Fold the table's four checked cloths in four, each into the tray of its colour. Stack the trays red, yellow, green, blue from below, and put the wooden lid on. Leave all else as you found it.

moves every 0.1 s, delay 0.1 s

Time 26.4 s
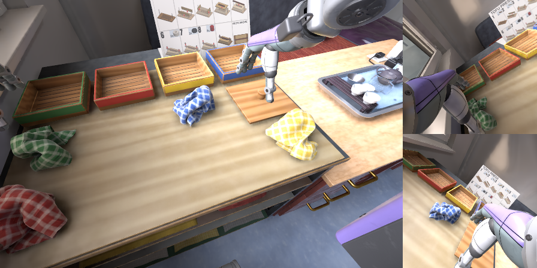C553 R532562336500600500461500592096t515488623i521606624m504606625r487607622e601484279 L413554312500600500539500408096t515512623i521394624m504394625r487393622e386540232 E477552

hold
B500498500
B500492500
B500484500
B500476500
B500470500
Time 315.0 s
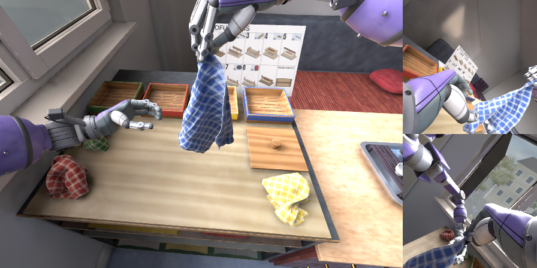C550 R502537327453588497416454470000t513546623i522550626m503548626r487547621e594527288 L469582333597505475475500403040t515481625i521425626m504425625r487426621e387544267 E500550

R501502497504483503500 L502501499500502501500
R501501497504482504500 L502500500500502501500
R501501497503482504500 L502500500500503500500
R501500497503483503500 L502500500500503500500
R500501497503483503500 L501500499500503500500
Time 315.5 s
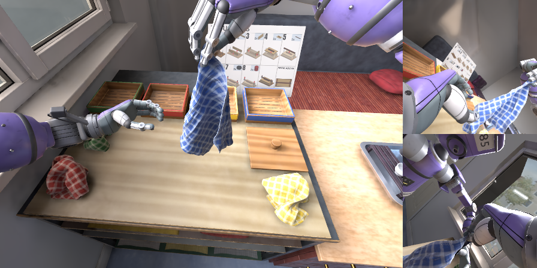C550 R503538325450585488433452444000t513545623i522549625m503548626r487547621e585530293 L470583332595506470470500405040t515481625i521425626m504425625r487426621e388543268 E500550

R500501497503483504500 L501500499500502500500
R500501497503483504500 L502500500500502500500
R501501497503483504500 L502500500500502500500
R501501498503485503500 L502499499500502500500
R500501499502490502500 L501500499500502500500
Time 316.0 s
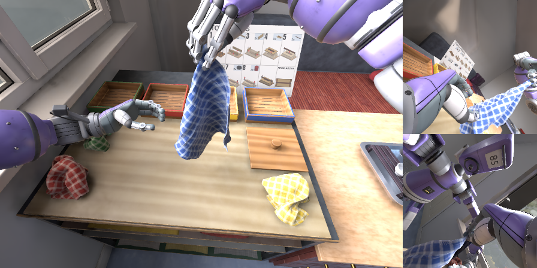C550 R503538323449583477456452424000t512546623i522549625m503548626r487547621e575531298 L471583332594506467467500406040t515481625i521425626m504425625r487426621e389543270 E500550

R500500499501495501500
R500500499500498500500
hold
hold
hold
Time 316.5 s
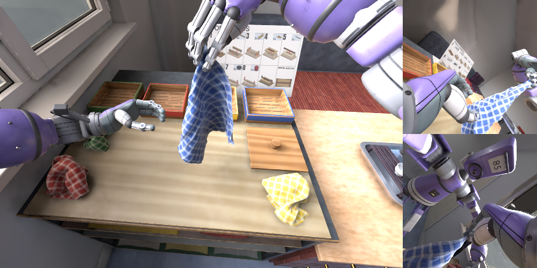C550 R503539322449582475462452421000t512545623i522549625m503549626r487547621e571531299 L471583332594506465465500406040t515481625i521425626m504425625r487426621e389543271 E500550

hold
hold
hold
hold
hold
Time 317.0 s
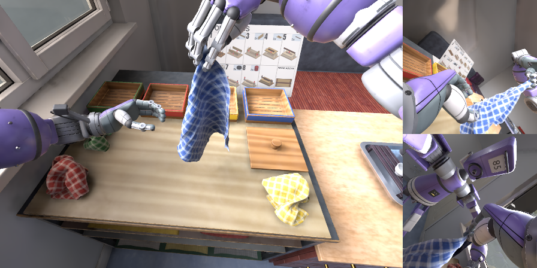C550 R503539322449582475462452421000t512545623i522549625m503549626r487547621e571531299 L471583332594506465465500406040t515481625i521425626m504425625r487426621e389543271 E500550

hold
hold
hold
hold
hold
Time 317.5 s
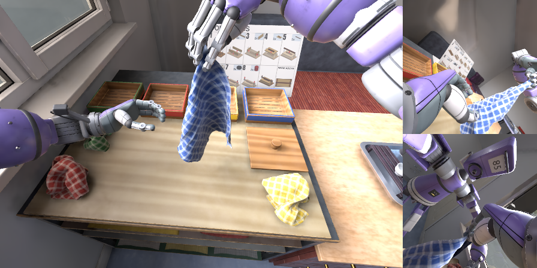C550 R503539322449582475462452421000t512545623i522549625m503549626r487547621e571531299 L471583332594506465465500406040t515481625i521425626m504425625r487426621e389543271 E500550

hold
hold
hold
hold
hold
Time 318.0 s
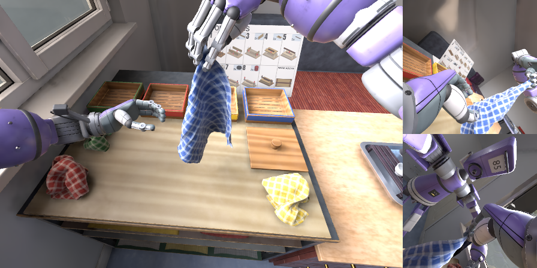C550 R503539322449582475462452421000t512545623i522549625m503549626r487547621e571531299 L471583332594506465465500406040t515481625i521425626m504425625r487426621e389543271 E500550

hold
hold
hold
hold
hold
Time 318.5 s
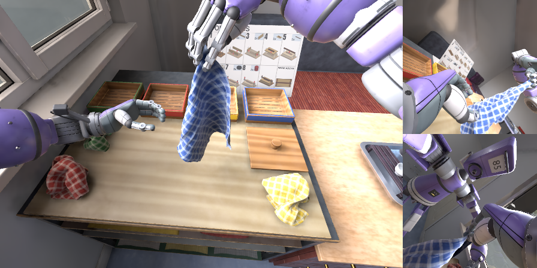C550 R503539322449582475462452421000t512545623i522549625m503549626r487547621e571531299 L471583332594506465465500406040t515481625i521425626m504425625r487426621e389543271 E500550

hold
hold
hold
hold
hold
hold
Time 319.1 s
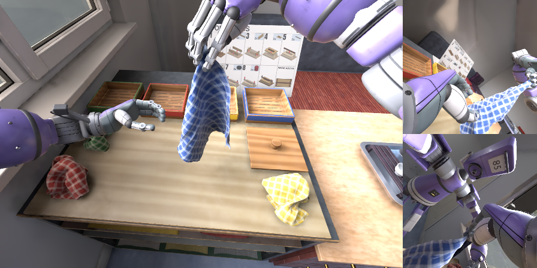C550 R503539322449582475462452421000t512545623i522549625m503549626r487547621e571531299 L471583332594506465465500406040t515481625i521425626m504425625r487426621e389543271 E500550

hold
hold
hold
hold
hold
R500499501500503499500 L500500500500499500500
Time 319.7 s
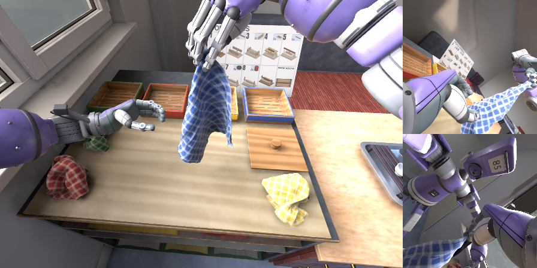C550 R503539322449582475462452421000t512545623i522549625m503549626r487547621e571531299 L471583332594506465465500406040t515481625i521425626m504425625r487426621e389543271 E500550

R500499503499507498500 L499500499500498500500
R500499504498512497500 L499500499500497500500
R500499504497515496500 L499499498500497500500
R500499505497517496500 L499499498500497500500
R500499505497518496500 L498499499500496500500
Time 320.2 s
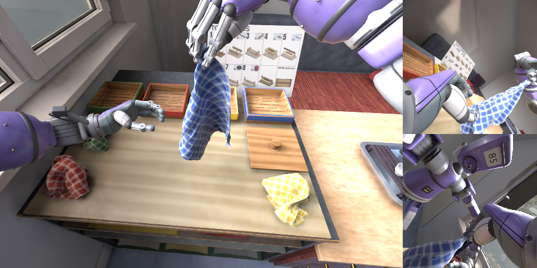C550 R503538324449584479451452427000t512546623i522549625m503548626r487547621e576532298 L471583332595506468468500405040t515481625i521425626m504425625r487426621e388543269 E500550

R499499505497518496500 L498500499500496499500
R499499505497517496500e518496492 L498500498500496499500
R499499505496517496500e517495492 L498500498499496500500
R499499505496517496500e517494491 L498499498500496500500
R499499505496517497500 L499499498500497500500
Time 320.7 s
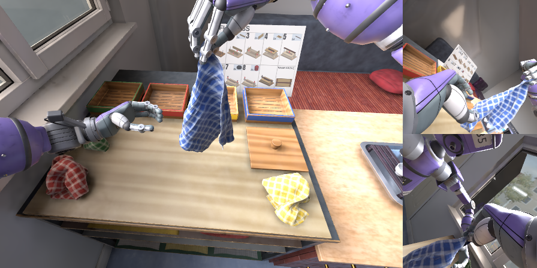C550 R502537327452587491426454451000t512546623i522550625m503548626r487547621e585530293 L470582331597505475475500403040t515481625i521425626m504425625r487426621e386543265 E500550

R500499506496517498500 L499500498500496500500
R500499506495517498500 L498500499500496500500
R499499505495517498500 L498500498500496500500
R499499505495517498500 L499499498500496500500
R499499505495517498500 L499500498500496500500
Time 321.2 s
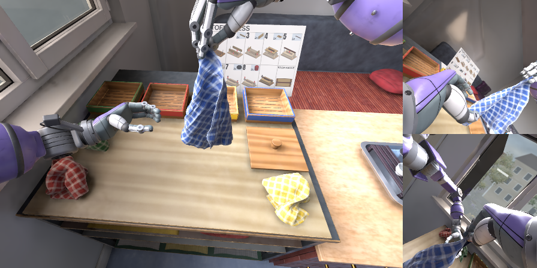C550 R502537330454589498413455479000t513546623i522550626m503548626r487547621e592528289 L469582330598505482482500402040t515481625i521425626m504425625r487426621e384544262 E500550

R499498506495518498500e510488492 L498500498500496500500
R499499506495518498500e511487491 L498500499500496500500
R499499506495518499500e509486492 L498499499500496500500
R500500505494517499500 L499501498500496500500
R499497505495516500500 L499498499500496500500
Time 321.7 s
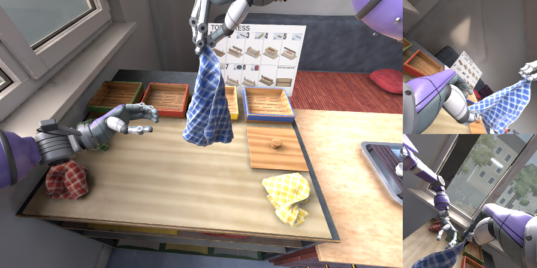C550 R502537333458590503410457512000t513545623i522551626m503547626r487547621e597523285 L468582329599505489489500401040t515481625i521425626m504425625r487426621e382544258 E500550

R499500506494517501500 L499501498500496500500
R499499506494517501500 L498499498500496500500
R500499505495517501500 L498499498500496500500
R500499505495517500500 L498500498500496500500
R499499506494518500500 L499500498500496500500
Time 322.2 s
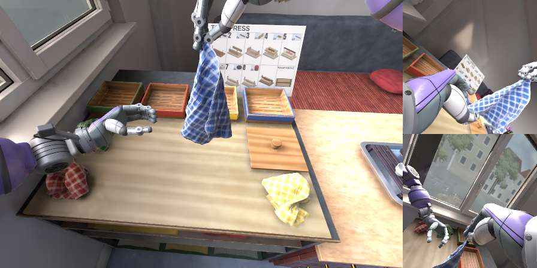C550 R501536336458591506419459541000t513545623i522551626m503547626r487547621e600517282 L467581329600505496496500400040t515481625i521425626m504425625r487426621e381545255 E500550

R499499506494518501500e499478494 L499500498500496500500
R499500506495517502500e499477493 L498500498500496500500
R500499505495517503500e498480494 L498500498500496500500
R499499505495517503500e497483496 L499499498500496500500
R500500506495517503500 L499500498500496500500
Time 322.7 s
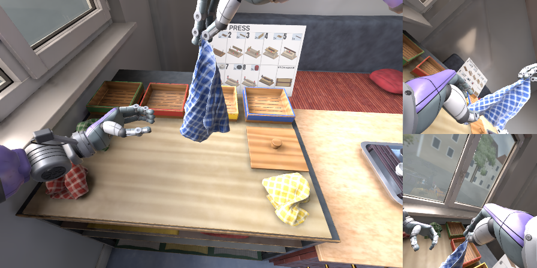C550 R501536339459590510434463565000t514546623i522551626m503547625r487547621e600506278 L467581328600505503503500400040t515481625i521425626m504425625r487426621e380545252 E500550

R499499506495517504500 L498500499500496500500
R499499506495518504500 L499500499500496500500
R499499505496517503500 L499499498500496500500
R500499505496514502500
R500499503497510502500 L499500499500498499500
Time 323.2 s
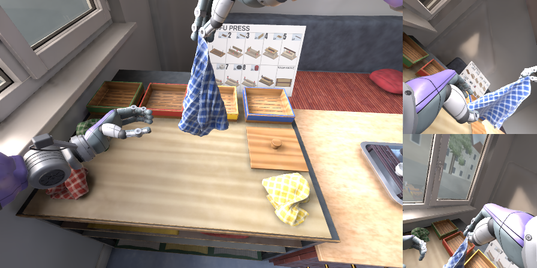C550 R501536343457589516462466586000t515546623i522552626m503546625r487547621e598502279 L466581328599506511511500401040t515481625i521425626m504425625r487426621e379546249 E500550

R500500502499506502500
L500500500
R500500500
hold
hold
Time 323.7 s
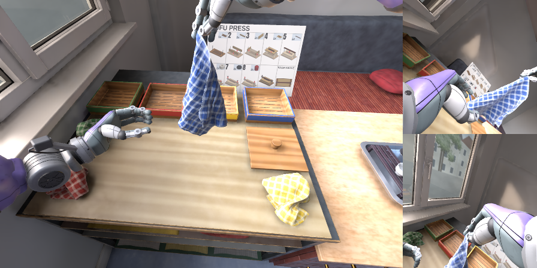C550 R501535344456588518472467590000t515546623i522552626m503546625r487547621e597502279 L466581328599505513513500401040t515481625i521425626m504425625r487426621e379546248 E500550

hold
hold
hold
hold
hold
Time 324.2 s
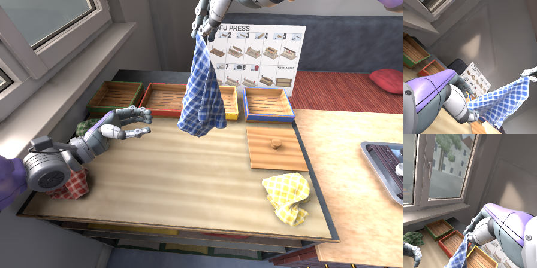C550 R501535343457588518472467590000t515546623i522552626m503546625r487547621e597502279 L466581328599505513513500401040t515481625i521425626m504425625r487426621e379546248 E500550

hold
hold
hold
hold
hold
